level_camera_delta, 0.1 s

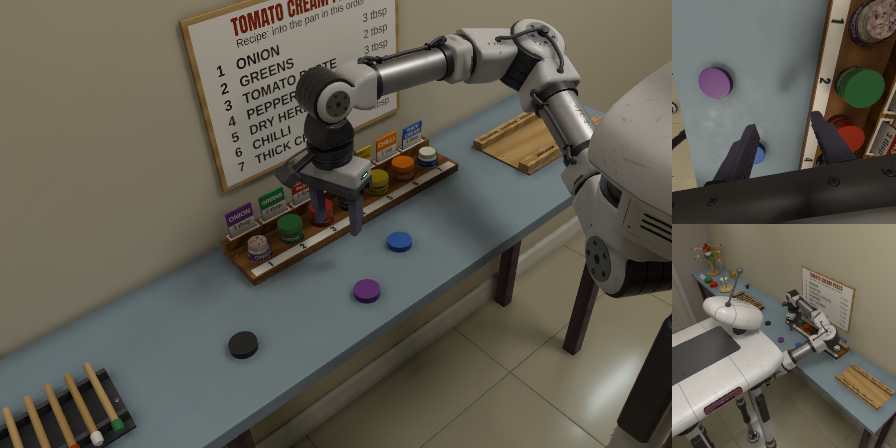R -44 580 718, 0 100 0, -83 0 56, 58. Base. Camera 1379, -5 63 77, 100 8 0

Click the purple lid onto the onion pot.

R517501463500481500500 B500500500
